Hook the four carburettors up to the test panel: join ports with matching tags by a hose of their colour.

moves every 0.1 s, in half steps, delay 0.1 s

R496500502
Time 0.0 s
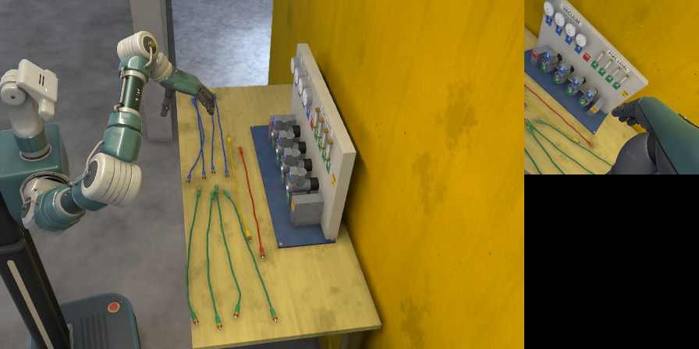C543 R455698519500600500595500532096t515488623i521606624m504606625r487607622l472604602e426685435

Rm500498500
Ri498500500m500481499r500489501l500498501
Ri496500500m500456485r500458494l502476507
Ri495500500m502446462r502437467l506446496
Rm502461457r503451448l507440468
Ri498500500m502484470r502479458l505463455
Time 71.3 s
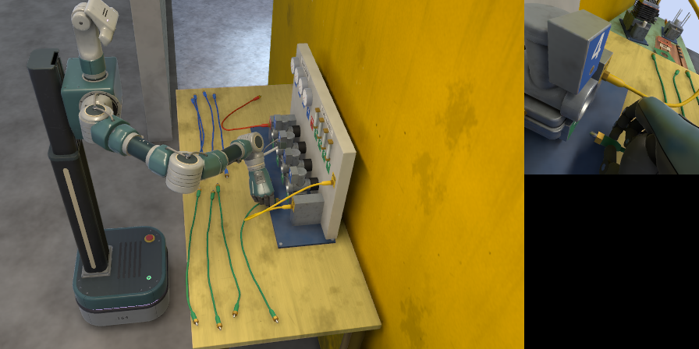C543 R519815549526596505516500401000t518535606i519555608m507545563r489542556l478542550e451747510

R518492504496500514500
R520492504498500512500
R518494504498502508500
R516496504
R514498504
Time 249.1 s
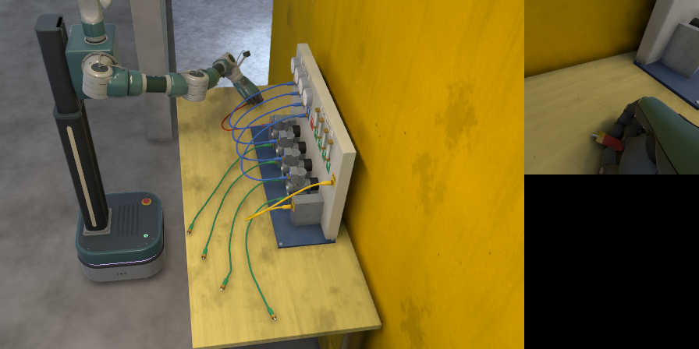C543 R503824715531591527567500426005t518533606i518561608m507543574r490540566l478539560e444763644

R498502500i501495500
Rt500500499i500499499
Rt500508495i501492495m500500498r500500498l501500498
Rt502516491i503486491m500500497r500500497
Rt502518490i504483490m500500497l501500497
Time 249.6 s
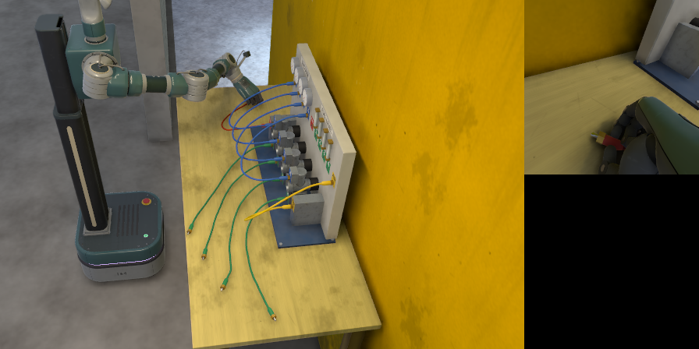C543 R503825715531591527567500426001t518535605i519558606m507544573r490540565l479539558e444763645

Rt502512494i503488493m500500497r500500497
Rt501510496i502490496m500500497r500500497l501501498
Rt501508497i502492497m500500497l501501498
Rt501509496i502491496m500500497r500501497l500500498
Rt501511494i502488494m500500497l500500498
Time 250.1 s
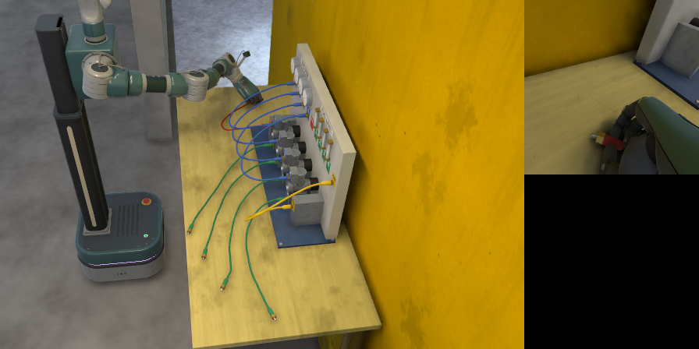C543 R503825715531591527567500426000t518535605i520557607m507544568r490540561l479540555e444763645

Rt501509496i501490495m500500497r500501497l500500498
Rm500500497r500501497l500501498
Rt501510495i499489494l500501498
Rt501512494i500488493m500501498r500501499
R498496500t502514492i501486491r500501499l500501499
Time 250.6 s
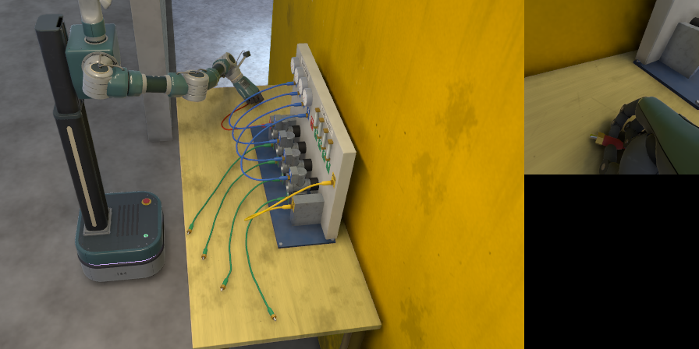C543 R503825715531591527567500426000t518535605i521557607m507544564r490542556l478541552e444763645

R498488500t502513493i500487492
R498472500t502510495i498490494m500501499r499501499
R498458498t502508496i501492495
R500444490500502500500r500501500
R502432478500504500500
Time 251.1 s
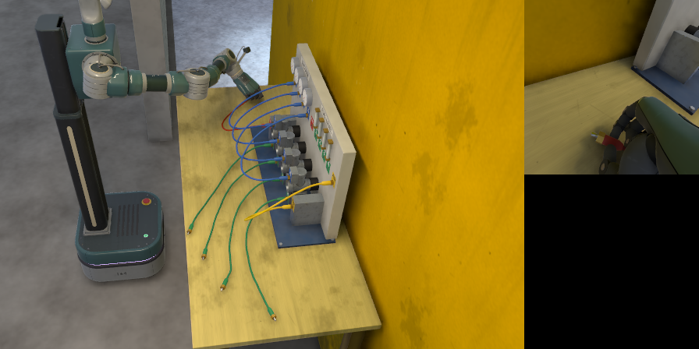C543 R503818715531591527567500425001t518535605i519557607m507545562r490543556l478542551e445760643

R507424460500506500500i502492496m500500501
R511418442500508502500
R513414428502510502500i501491495
R513412420502512502500t501511495i501489494
R515412418500514502500t501513493i502487492
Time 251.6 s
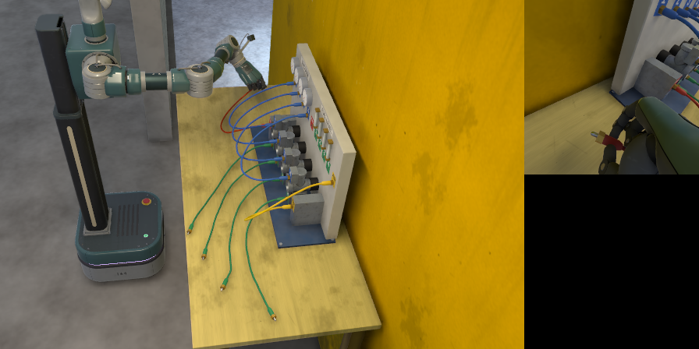C543 R506797701532591526561501421001t519535605i518557607m507546563r490543556l478542551e450749631

R515412420500512502500t502515492i503485491e507464440
R515412420502512502500t502517490i503484489
R515412418502512502500t502516492i502485490
R515412418500512502500t502513494i502487492m500500499
R515414418500514502500t501508497i501491495r500500499l500500499
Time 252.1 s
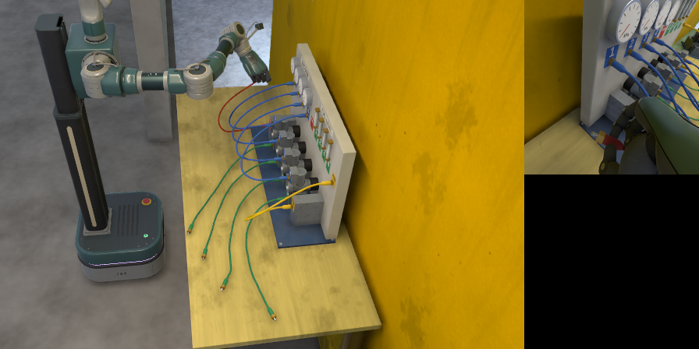C543 R511773678533591524551504414001t519535605i519557607m507546563r490543556l478542551e451737613

R516426414500514502500i502492496e487446448
R518438408502512502500e483452440
R520454400502512502500i502492495l501500501
R520474396500512502500
R522488392500512502500
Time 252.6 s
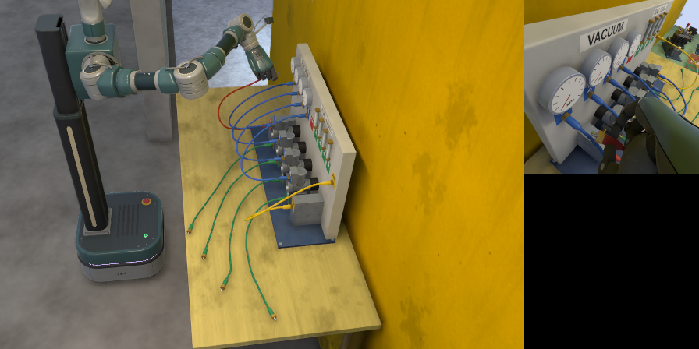C543 R516756652534592521540506409001t519535606i520557608m507545562r490543555l478542550e448726597

R522494390502512500500
R522498388502512500500
R520498388500512502500
R520500390500512502500
R522502392502512500500
